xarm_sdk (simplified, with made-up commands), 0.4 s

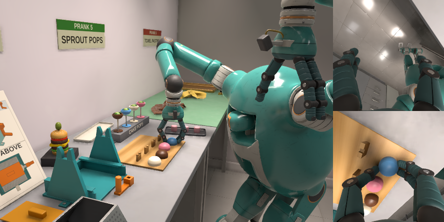R 352 -177 879, 0 0 -100, -99 17 0, 38, tips 0 -29 145, 12 26 147, -12 26 147. L 345 398 1166, 0 0 -100, 0 -100 0, 126, tips 0 75 145, 12 -74 147, -12 -74 147. Base. Camera 758 812 1283, -35 -90 -26, -94 35 3
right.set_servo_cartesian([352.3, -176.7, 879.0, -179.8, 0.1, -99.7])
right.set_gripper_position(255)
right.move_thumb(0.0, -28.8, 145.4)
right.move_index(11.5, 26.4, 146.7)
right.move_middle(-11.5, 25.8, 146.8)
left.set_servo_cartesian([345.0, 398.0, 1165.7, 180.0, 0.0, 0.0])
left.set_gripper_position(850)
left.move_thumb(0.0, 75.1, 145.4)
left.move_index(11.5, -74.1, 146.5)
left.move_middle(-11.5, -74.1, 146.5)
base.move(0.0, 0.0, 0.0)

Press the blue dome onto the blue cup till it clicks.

right.set_servo_cartesian([353.4, -177.6, 883.1, -179.8, 0.1, -99.7])
right.set_gripper_position(154)
right.move_thumb(0.0, -20.2, 144.2)
right.move_index(11.5, 19.7, 145.4)
right.move_middle(-11.5, 19.1, 145.6)
left.set_servo_cartesian([345.0, 398.0, 1165.8, 180.0, 0.0, 0.0])
base.move(-0.1, -0.1, 0.0)
